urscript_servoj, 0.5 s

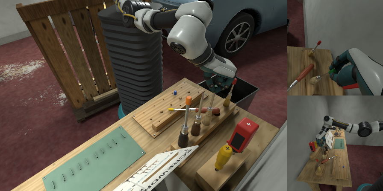R joints 59 32 45 50 -82 -53, 615 -465 230, 5 3 -100, 84 54 6, 0, tips 14 38 124, 25 55 126, 6 49 125, -10 43 56, -22 41 51. Torso joints 432. Base. Camera 654 -923 598, -43 60 -68, 85 51 -9
servoj([1.0242, 0.5650, 0.7808, 0.8712, -1.4382, -0.9328])
rq_move(255)
set_thumb([0.014, 0.038, 0.124])
set_index([0.025, 0.055, 0.126])
set_middle([0.006, 0.049, 0.125])
set_ring([-0.010, 0.043, 0.056])
set_little([-0.022, 0.041, 0.051])
set_torso([0.432])
set_base([0.000, 0.000, 0.0000])

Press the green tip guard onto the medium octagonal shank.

servoj([1.0352, 0.5555, 0.7061, 0.8690, -1.3947, -0.9812])
set_thumb([0.016, 0.057, 0.116])
set_index([0.021, 0.041, 0.120])
set_middle([0.005, 0.041, 0.121])
set_ring([-0.011, 0.042, 0.056])
set_little([-0.021, 0.041, 0.051])
